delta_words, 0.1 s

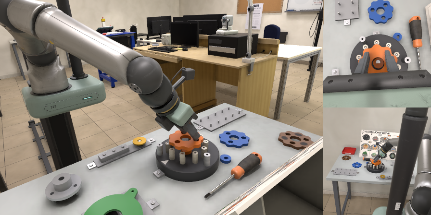R 59 303 511, 46 83 33, 59 0 -81, 35. Base. Camera 389, -2 40 92, 100 6 0

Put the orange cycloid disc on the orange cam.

R right 0 tipaway 0 close 35 B500500500
